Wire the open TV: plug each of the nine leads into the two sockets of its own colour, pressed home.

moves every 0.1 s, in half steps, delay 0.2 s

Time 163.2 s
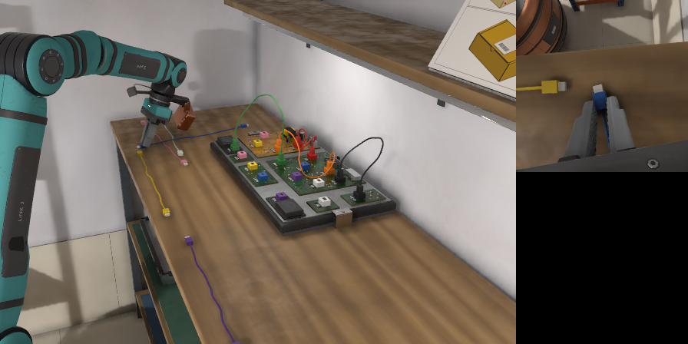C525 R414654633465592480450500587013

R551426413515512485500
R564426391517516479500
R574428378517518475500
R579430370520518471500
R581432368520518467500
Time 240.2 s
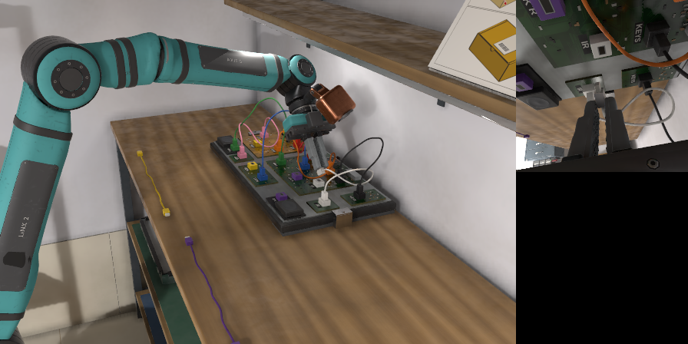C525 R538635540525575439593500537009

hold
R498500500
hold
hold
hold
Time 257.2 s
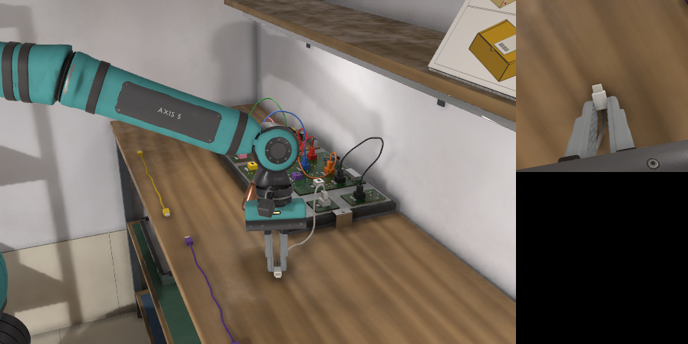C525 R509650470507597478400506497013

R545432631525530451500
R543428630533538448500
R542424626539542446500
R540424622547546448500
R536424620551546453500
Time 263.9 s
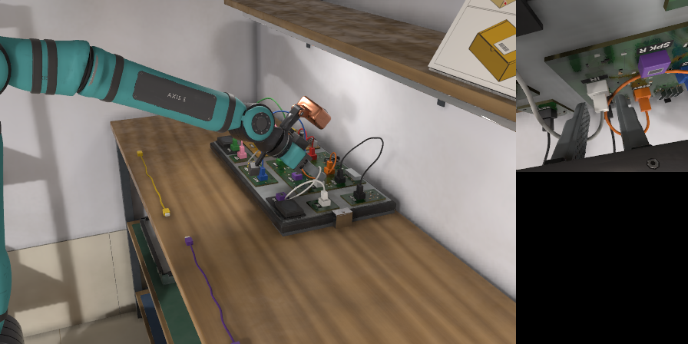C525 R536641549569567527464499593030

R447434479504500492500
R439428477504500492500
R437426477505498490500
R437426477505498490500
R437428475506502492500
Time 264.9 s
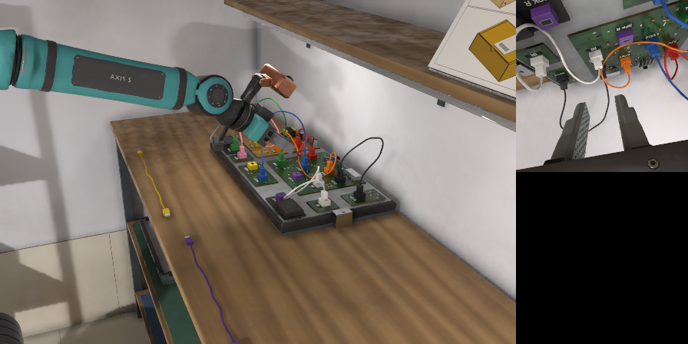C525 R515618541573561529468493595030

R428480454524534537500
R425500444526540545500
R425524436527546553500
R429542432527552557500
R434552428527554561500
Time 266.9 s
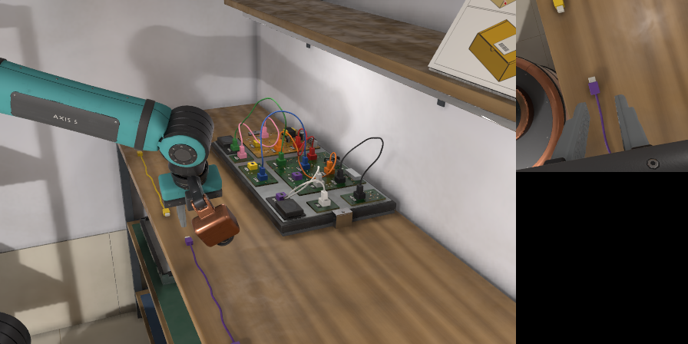C525 R465642492493592539596496527030

hold
hold
hold
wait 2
R498518508500492500500
R497538516498486500500
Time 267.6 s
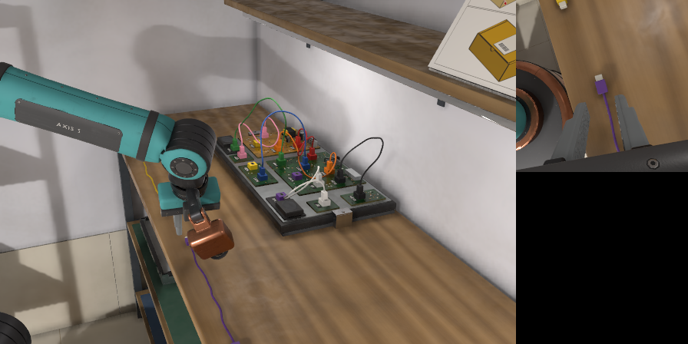C525 R464645492490591540597500526030

R495548520
R495546518
R493534514500496500500
R493526512
hold
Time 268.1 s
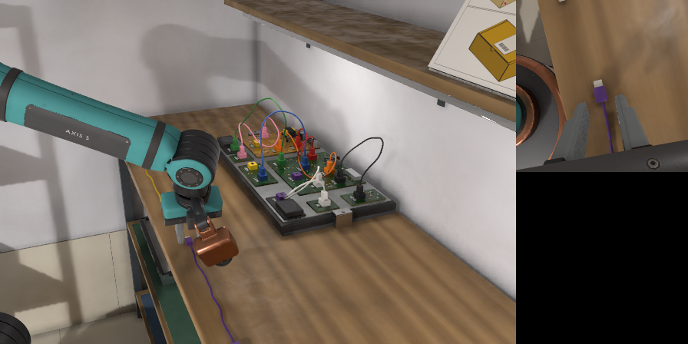C525 R464653495487591538595500532030

R496508504
hold
hold
R498498500500500500470
hold
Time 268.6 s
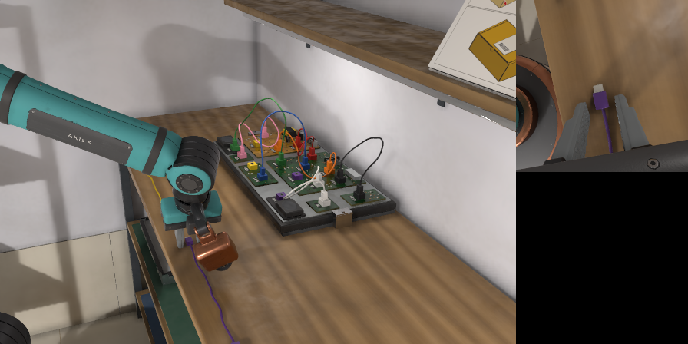C525 R463655496487591538595500532028

hold
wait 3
R506474504500498492500
R513452513499494484500
R536438536495482474500
R557440557490472465500
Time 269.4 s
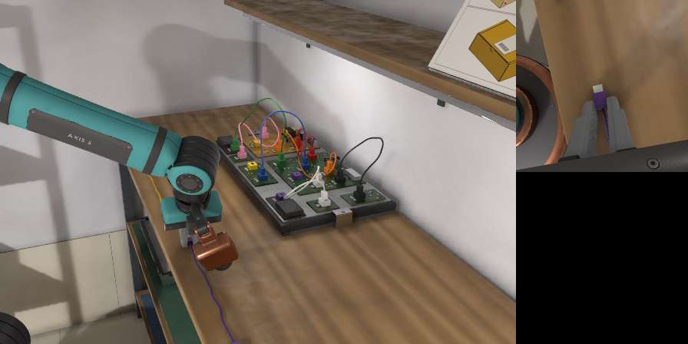C525 R464652496489592538594497533013

R576444576486462457500
R588448583483456451500
R590446583481452447500
R592446583479450443500
R590444579477450441500
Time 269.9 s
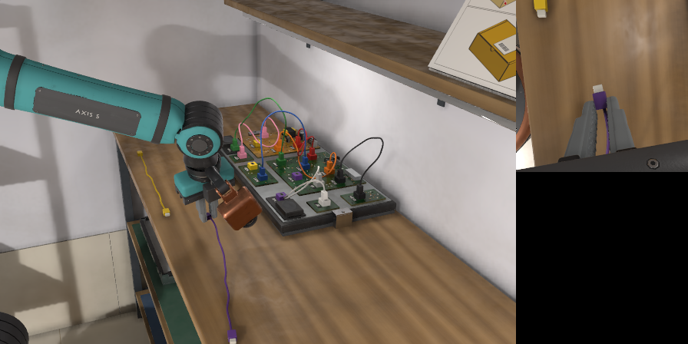C525 R478642509507596528580478556013

R588442577477450439500
R588442577477450439500
R588440577477450439500
R590442579475450439500
R588440579475450441500
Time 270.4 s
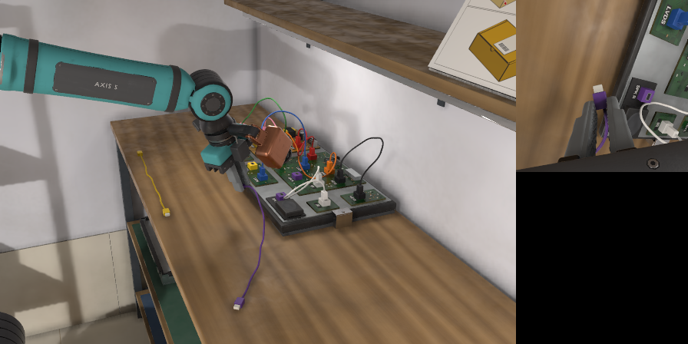C525 R494632523533592520548466581013

R588442583473450441500
R590444587473450443500
R589452595473450445500
R587466601473450449500
R571500600472452457500
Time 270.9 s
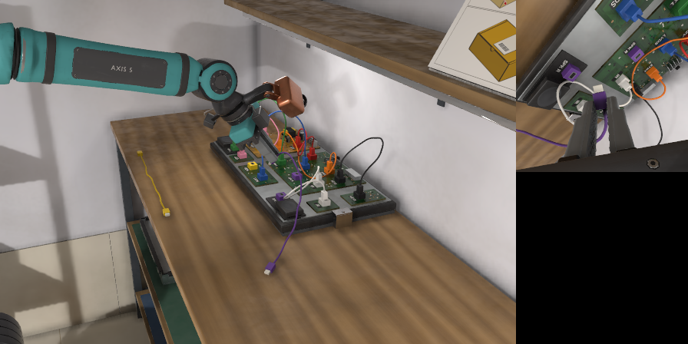C525 R514621540562576520501474596013

R551534593474456465500
R528564574475464477500
R509580553479470485500
R500578530484480493500
R495568514488488499500
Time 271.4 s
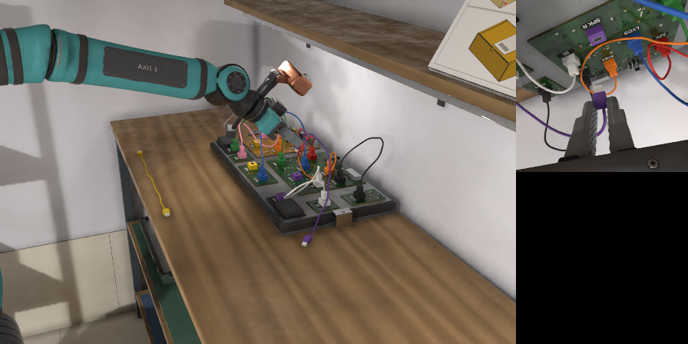C525 R524625556571566526471493596013

R496544506
hold
hold
hold
hold
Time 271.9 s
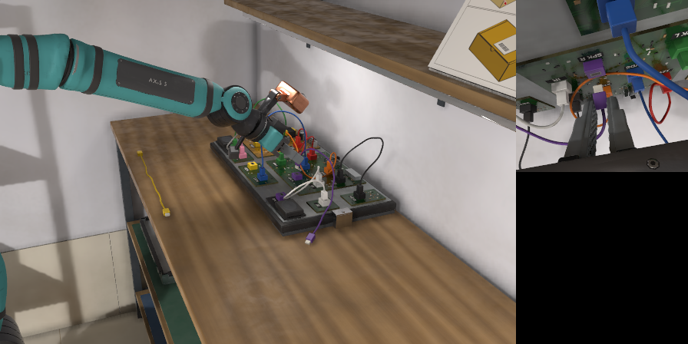C525 R524636559570566527465499594013

hold
R498508498500498500507
R498518498
R498520500
R500516500
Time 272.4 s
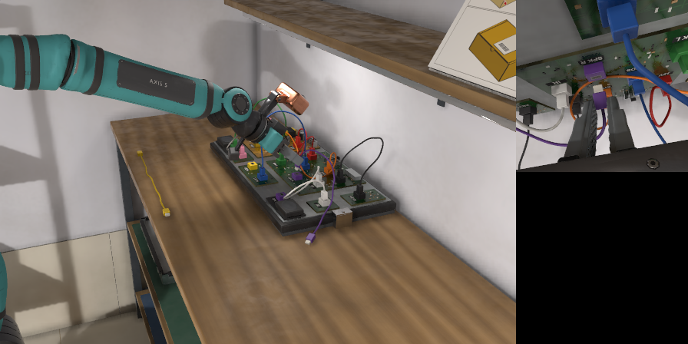C525 R524638559569567527464500593013

R504508502
R506504502
hold
R502502500500500500507
R492502498
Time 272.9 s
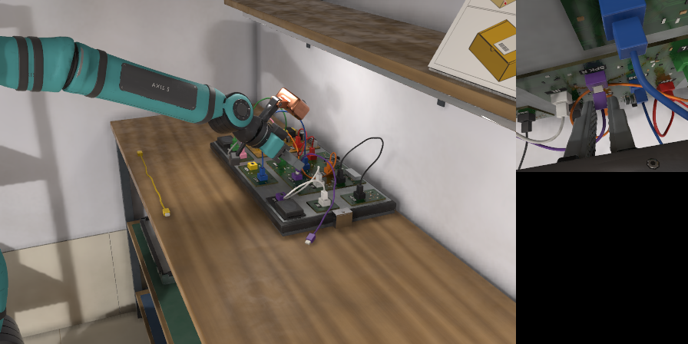C525 R525639559569567527464499593013

R484504493
hold
hold
hold
hold
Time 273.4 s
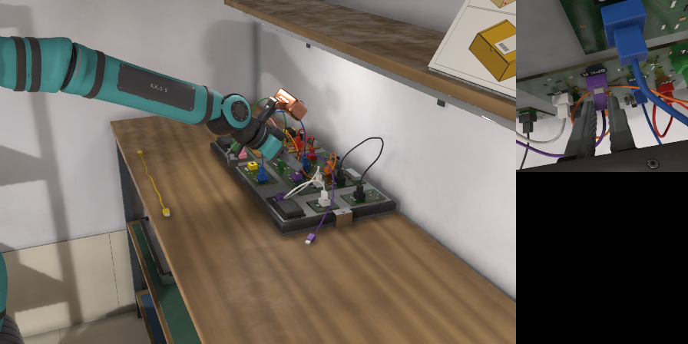C525 R523640559570566528464499593014

R494500498
hold
hold
hold
R498502500495502510490
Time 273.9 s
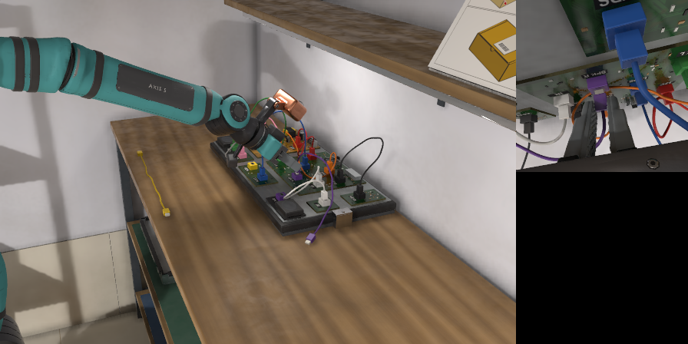C525 R523640559570566528464499593013

R500506500493502516500
R500514502493500518500
R500520500495500512500
R498522500500500498500
R496518498505500484500
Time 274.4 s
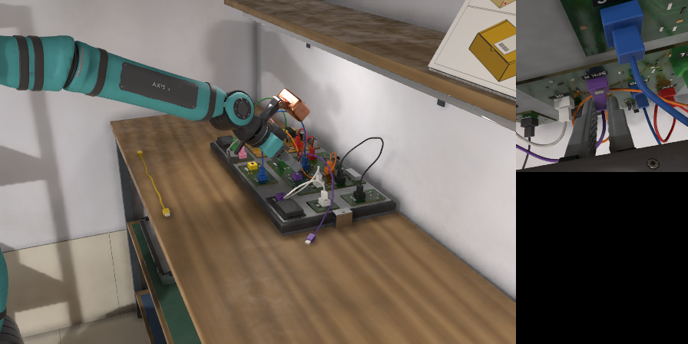C525 R523641559565572525464499593013

R496516498509500478500
R494516498509500478500
R496514498505500490500
R498510498498500506500
R500508500493500518500
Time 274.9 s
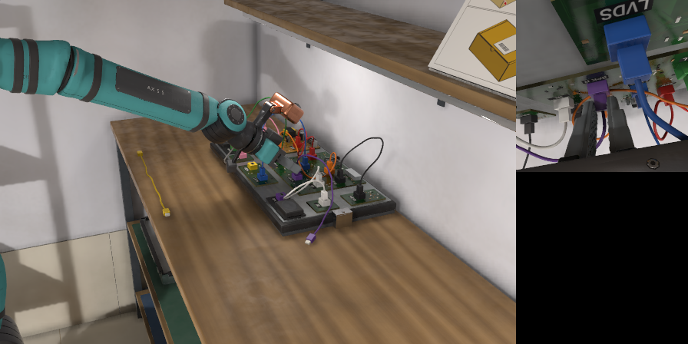C525 R523641559574560529464500593013

R500508500493500518500
hold
hold
hold
hold
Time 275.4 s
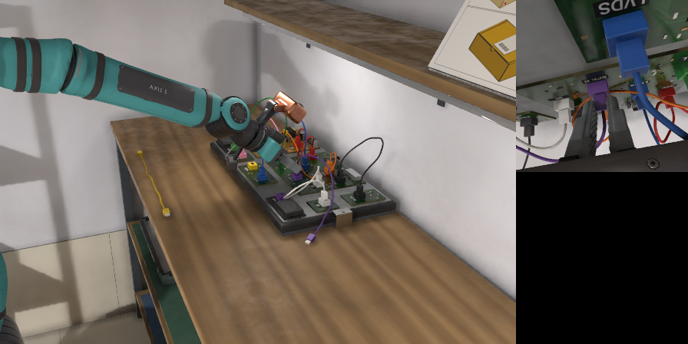C525 R523641559570566527464500593013

hold
R498504498500500504517
R498500500
R498494500500500502500
R494486498
R480472491502500496500
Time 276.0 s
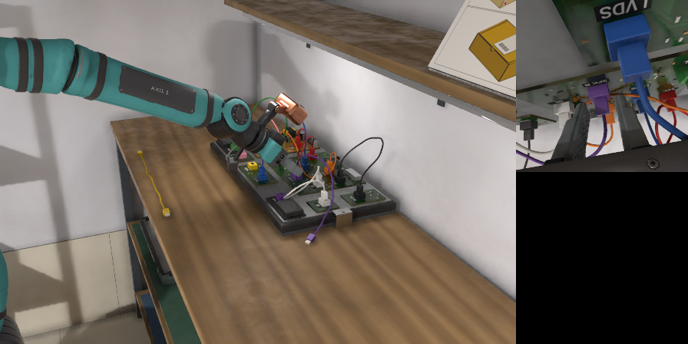C525 R523642559569567527464499593030

R463452484504500494500
R445428477507498490500
R431412472505498490500
R426406464498498494500
R428410452488498499500
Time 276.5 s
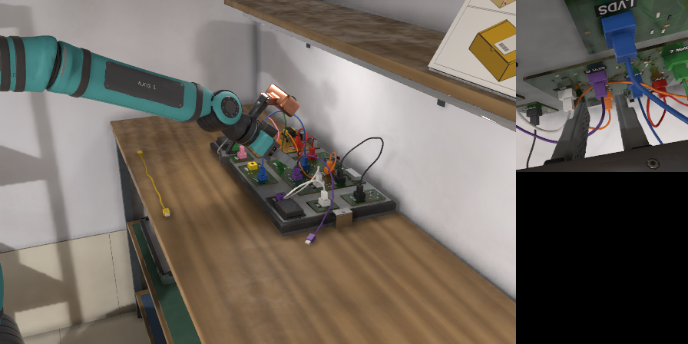C525 R515631555572563529463499593030

R452430427474498509500
R481454403459498518500
R514488387450496531500
R538510380446492541500
R552524379447486549500
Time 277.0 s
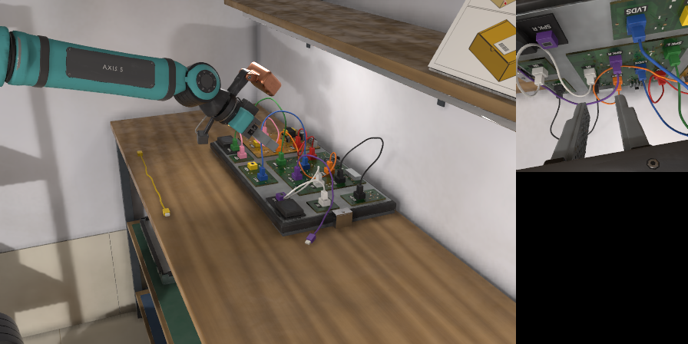C525 R509621540565575516461515591030

R558528377453478554500
R560532379463472558500
R560538381471468559500
R558548389481466557500
R553556397489466552500
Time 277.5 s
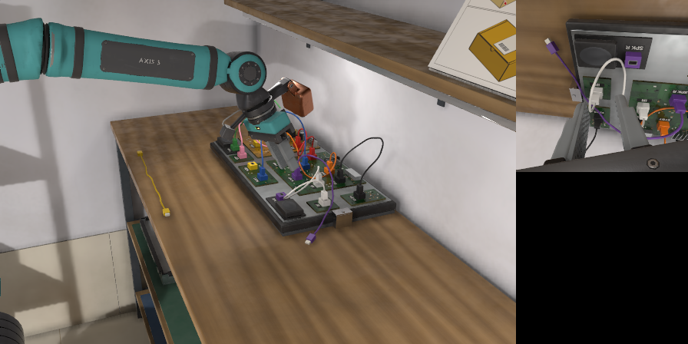C525 R520627516532595500440521577030

R545562412496472546500
R536564430498478538500
R522562453498484530500
R511556473499490522500
R503538486499494514500
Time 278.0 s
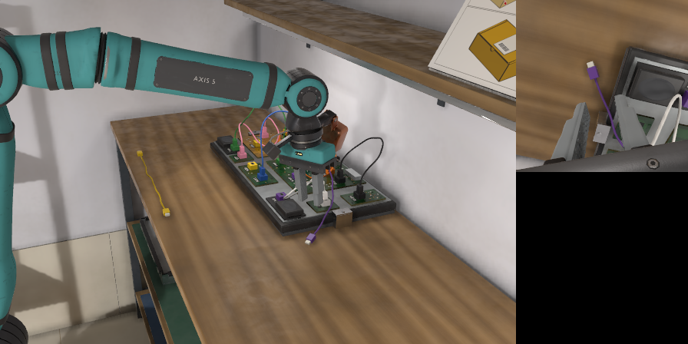C525 R528640502505600500424503565030

hold
hold
hold
hold
R496520498505498484500
R494542498510498470500
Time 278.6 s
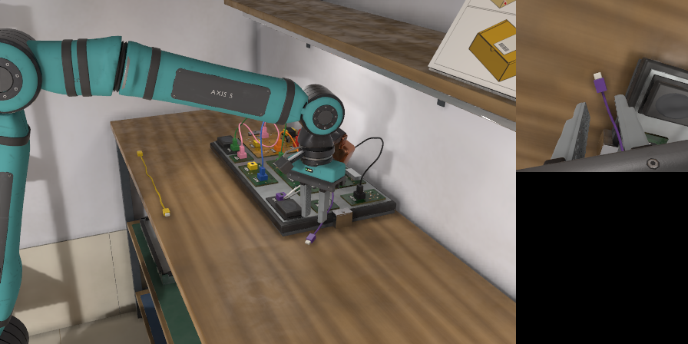C525 R528644500500600500423500564030

R494552498510498470500
R498548500505498480500
R502540500
R502530502
R500516500
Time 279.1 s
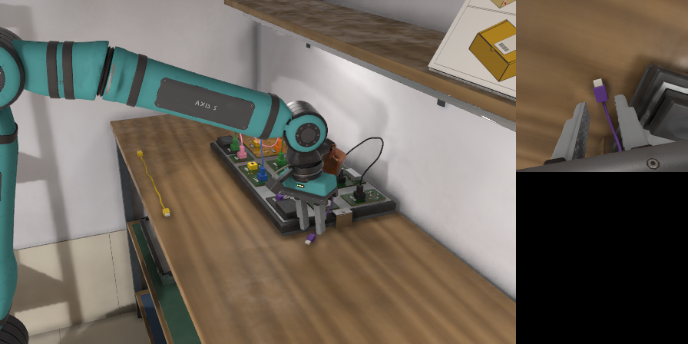C525 R528652500514599504423508563030

R498506500
hold
hold
R498498500500500500470
hold
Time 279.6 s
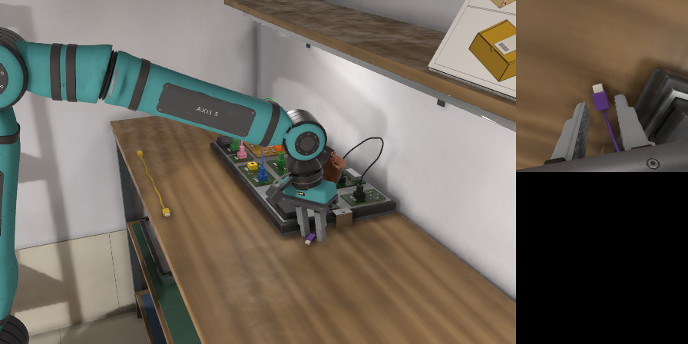C525 R528655500514599504423508563030

hold
hold
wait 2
R496470500502502494500
R496442500505504488500
R490404499509510478500
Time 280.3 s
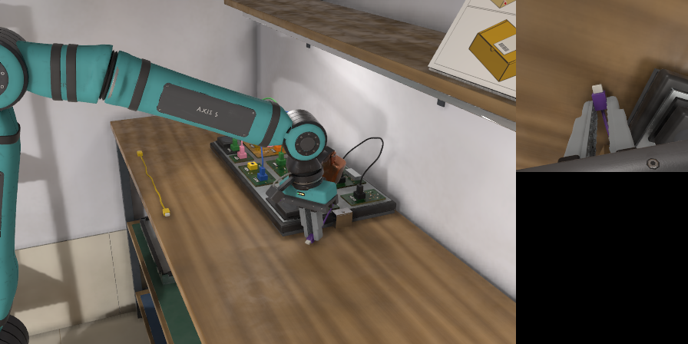C525 R529654500514599504423508563013

R484382501514518471500
R478366509520524463500
R473362521526530455500
R470368544533530452500
R467382566539528450500
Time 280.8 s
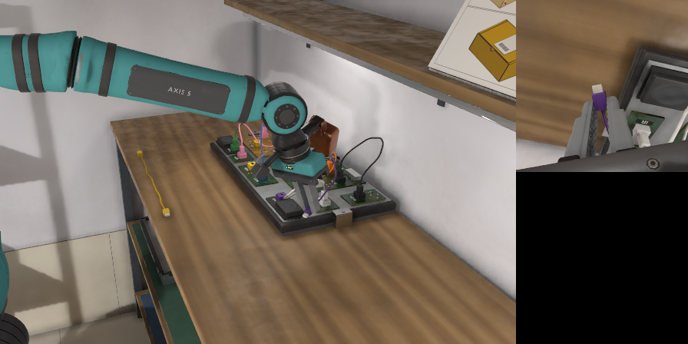C525 R526633501534593511433516573013

R469410595543524452500
R474448611546522456500
R493504594544522466500
R511556565539522478500
R523586529531522488500
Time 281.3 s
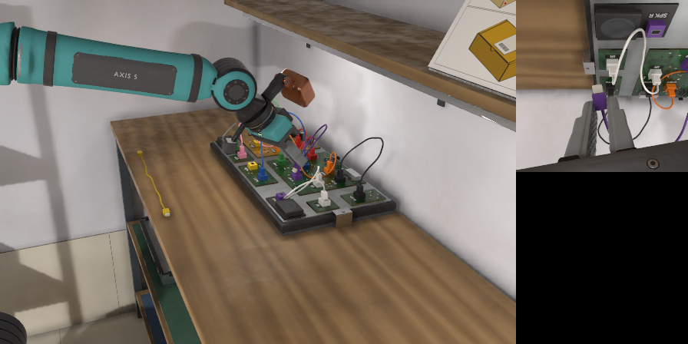C525 R522619519565572526454510588013

R524594509522518493500
R516582501512514499500
R506568498506508502500
R502542498
R498522498502502502500
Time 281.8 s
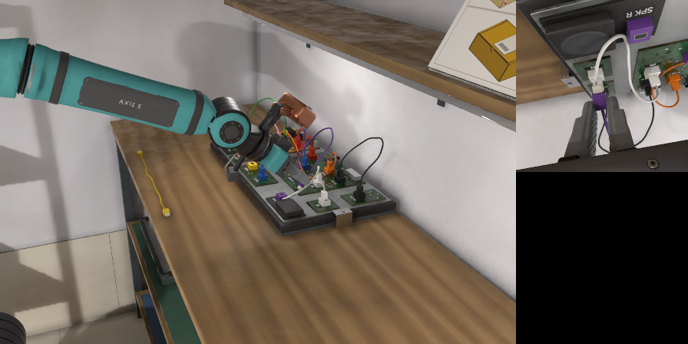C525 R525635522570566527464500593013

hold
hold
hold
hold
R498506504500500500507
R495512510
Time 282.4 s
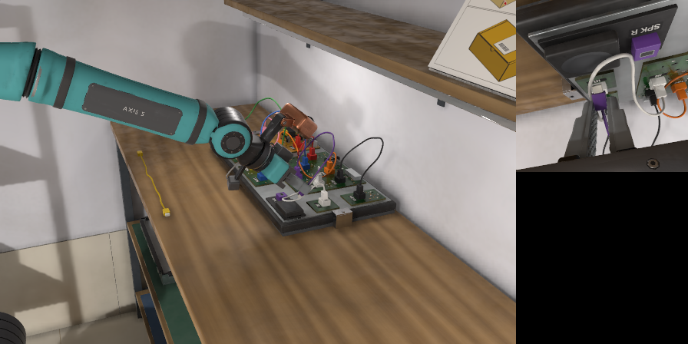C525 R525637521569567527464499593013

R489514527
R480510547
R473504567
R468500572
R475500553
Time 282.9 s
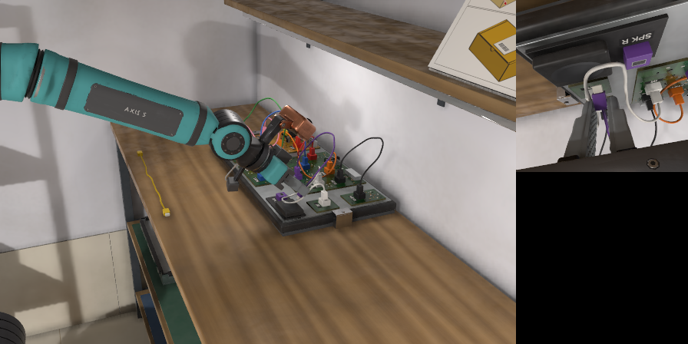C525 R523639527569567527464500593013

R485502527
R492508508
R494510500
R486506495
R478498491
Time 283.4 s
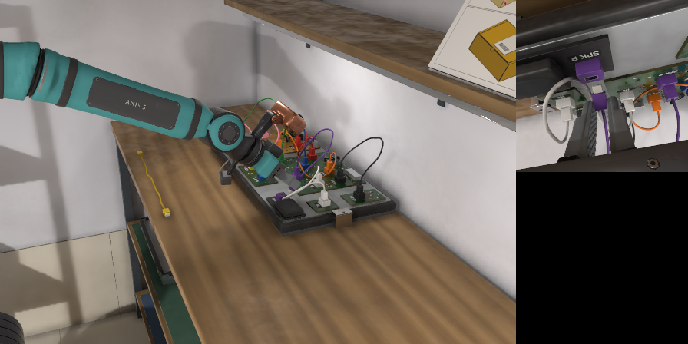C525 R521640534569567527464499593013

R473492489
R475488489
R480484491498500500507
R482478493
R480480493
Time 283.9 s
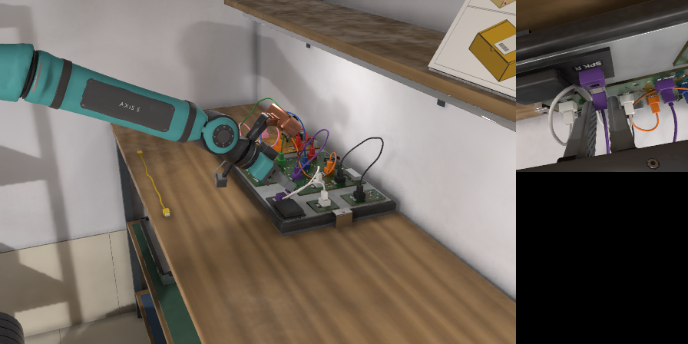C525 R517640533570566527464499593014

R476486491
R478494491
R486500493
R492506498
R498510500
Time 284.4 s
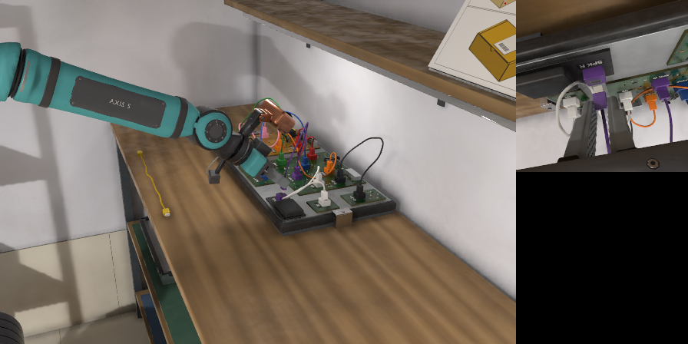C525 R513638531570567527464500593013

R498510500
hold
hold
hold
R500504500495500514490
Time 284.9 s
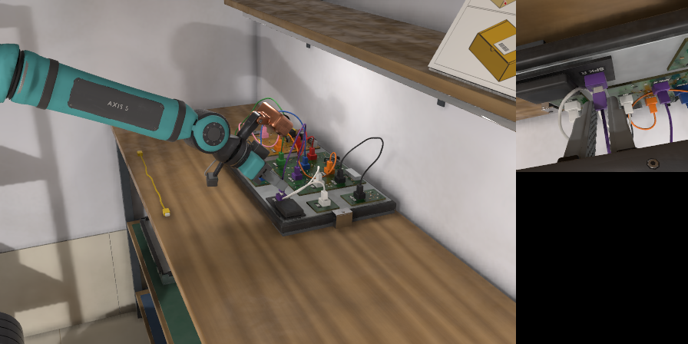C525 R513639531570566527464500593013

R502508500493500524500
R502516500491500524500
R500522500
R498522500500500500500
R496520500507500486500
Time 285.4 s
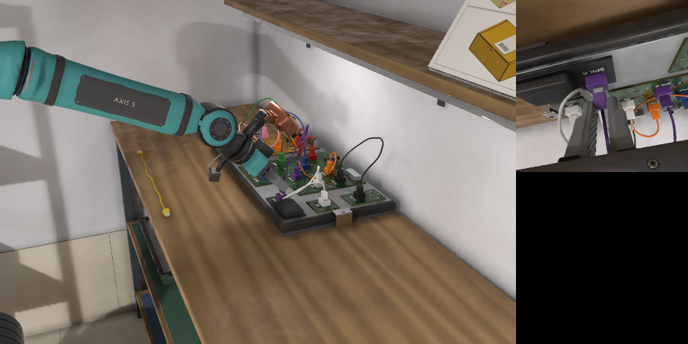C525 R514640531563573524464500593013

R494520500509500478500
R494518498509500476500
R494514498509500478500
R494514498507500480500
R496512498502500492500
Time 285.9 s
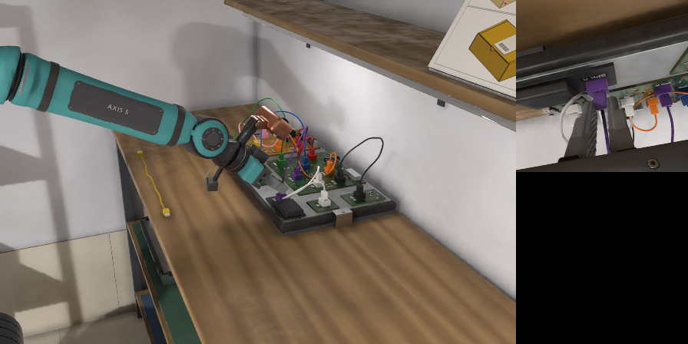C525 R513641531574560529464500593013

R498512500498500506500
R500510502493500520500
R502508502491500526500
hold
R500506500495498514500
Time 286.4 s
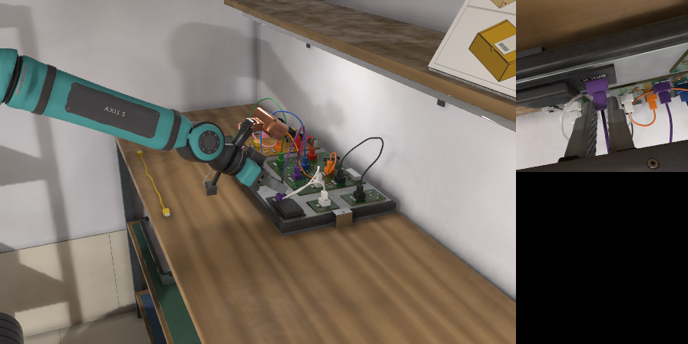C525 R513641531571564527465500594013

R498506500
hold
hold
hold
R498502500500500502517
R498498500
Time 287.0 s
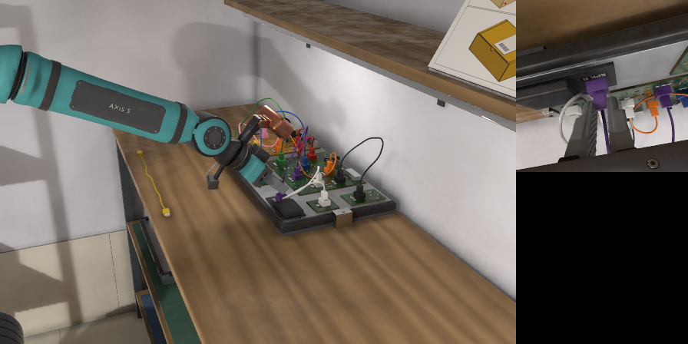C525 R514641531569567527464500593013

hold
R496490498
R480472493500500496500
R463450486502500492500
R441426481505500488500
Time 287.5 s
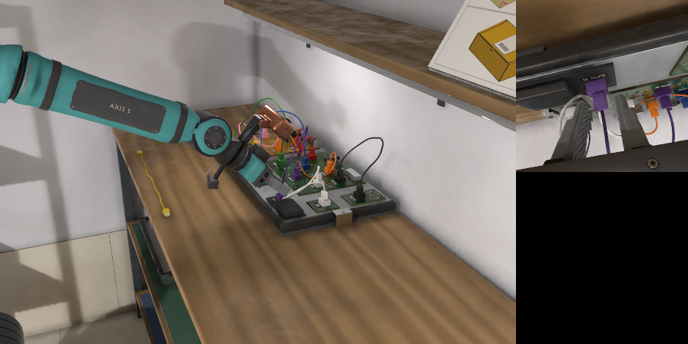C525 R513640531569567527464500593030

R425412478509500488500
R406414489514504499500
R389426508519508513500
R380460542524514531500
R378494570528516543500
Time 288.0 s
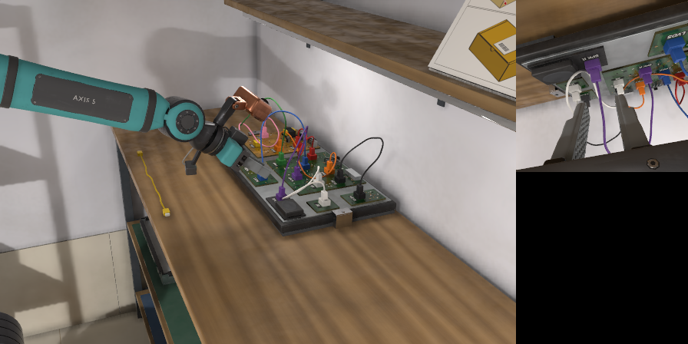C525 R499626529572563530466495594030

R383520592531522554500
R390532604533526558500
R394534609535530560500
R398532609533534562500
R400528607533538562500
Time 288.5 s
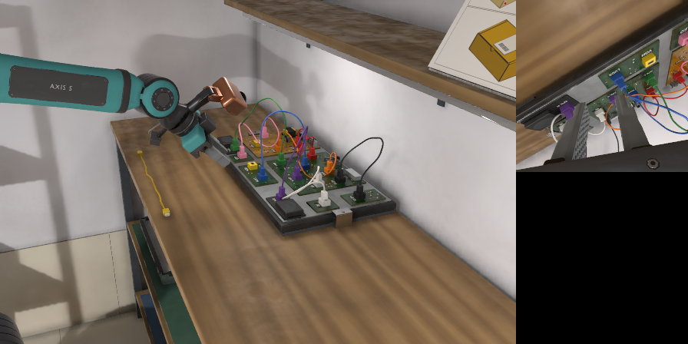C525 R477628545554577535486467593030

R402522605531540564500
R402518605527544563500
R404516605525546563500
R402516605521546563500
R402514605517548563500
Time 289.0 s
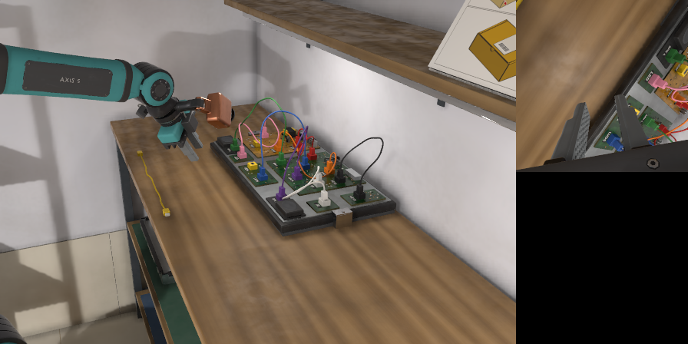C525 R456633568528587541534451581030

R400514607513548563500
R398514609509548563500
R396514613505544560500
R396516615503542558500
R396518615499536554500
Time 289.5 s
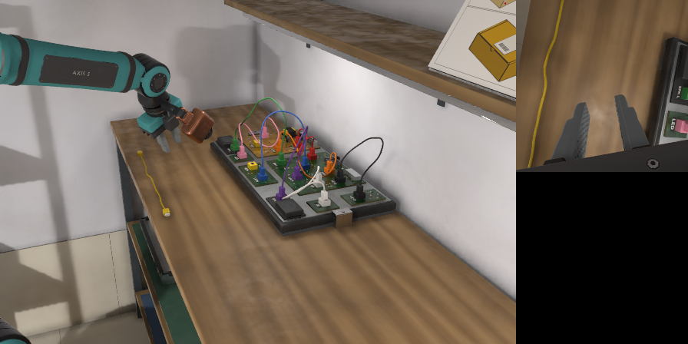C525 R437636589505591542573468560030

R400520609496532548500
R411522600492524540500
R421526586490516532500
R440530567493510524500
R457534548493506518500
